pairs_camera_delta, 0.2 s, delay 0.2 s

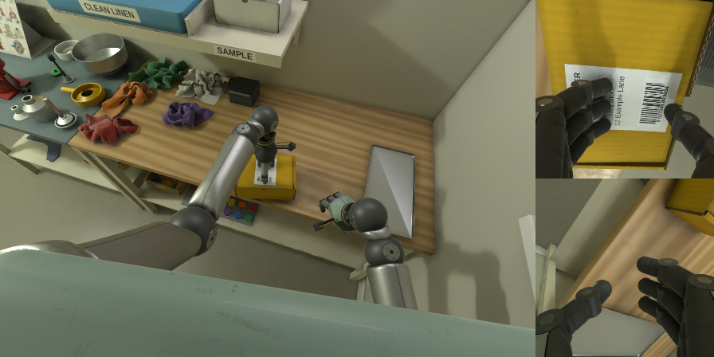R 202 106 756, -5 11 99, -44 -89 8, 25, tips 0 -22 145, 23 21 146, 0 21 146, -23 21 147. L -7 -35 877, 0 54 84, -4 84 -54, 53, tips 0 49 145, 23 -21 147, 0 -21 147, -23 -21 147. Base. Head 8 59. Camera 838, 0 -52 -86

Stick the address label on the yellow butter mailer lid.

R: position x=+0 y=+0 z=+1 rotation rx=+0.0 ry=+0.1 rz=+0.0 grip=+1 thumb thumb_x=+0 thumb_y=+0 thumb_z=+0 index index_x=+0 index_y=+0 index_z=+0 middle middle_x=+0 middle_y=+0 middle_z=+0 ring ring_x=+0 ring_y=+0 ring_z=+0 | L: position x=-1 y=+4 z=+0 rotation rx=-0.1 ry=+0.0 rz=+0.0 grip=-1 thumb thumb_x=+0 thumb_y=+0 thumb_z=+0 index index_x=+0 index_y=-1 index_z=+0 middle middle_x=+0 middle_y=+0 middle_z=+0 ring ring_x=+0 ring_y=+0 ring_z=+0 | base forward=+0 left=+0 turn_left=+0.0
